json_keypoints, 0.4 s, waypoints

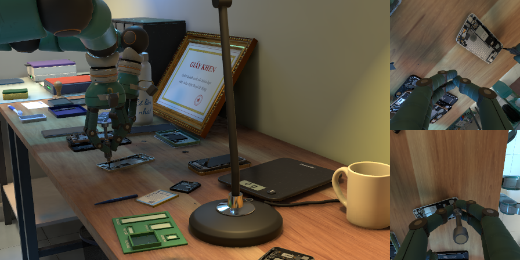R 512 -118 63, 1 0 -100, -100 1 -1, 4, tips 0 -10 144, 12 9 146, -12 11 146. L 581 20 56, -28 -12 -95, -70 -65 29, 0, tips 0 4 144, 12 -4 146, -12 -5 146. Base. Camera 172 -1256 391, 43 87 -25, 90 -45 -2
{"right": {"points": [511.1, -118.1, 183.1, 523.5, -118.6, 63.1, 499.9, -118.2, 63.0], "thumb": [0.0, -10.4, 144.5], "index": [11.5, 9.4, 145.6], "middle": [-11.5, 11.2, 145.5]}, "left": {"points": [614.9, 35.0, 170.6, 574.0, 13.7, 59.4, 588.0, 26.8, 53.6], "thumb": [0.0, 4.1, 144.3], "index": [11.5, -3.8, 146.2], "middle": [-11.5, -4.9, 145.8]}, "base": [0.0, 0.0, 0.000]}

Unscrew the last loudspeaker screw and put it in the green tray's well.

{"right": {"points": [512.3, -114.8, 180.0, 521.4, -110.9, 60.0, 503.8, -120.4, 60.0], "thumb": [0.0, 10.0, 134.0], "index": [11.5, -4.6, 139.1], "middle": [-11.5, -6.9, 137.5]}, "left": {"points": [615.2, 34.9, 170.6, 574.3, 13.5, 59.4, 588.2, 26.6, 53.5], "thumb": [0.0, 2.5, 144.4], "index": [11.5, -1.6, 146.0], "middle": [-11.5, -4.1, 145.5]}, "base": [0.2, 0.0, 0.000]}
